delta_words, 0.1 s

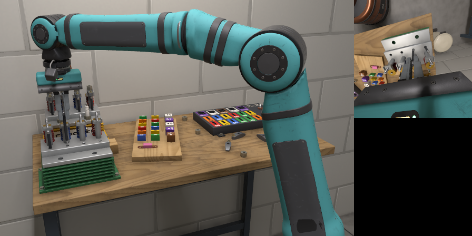R -312 335 920, 1 100 -1, -94 0 -35, 6. Base. Camera 531, 0 35 94, 100 0 0

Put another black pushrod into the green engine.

R down 19 close 6 B500500500
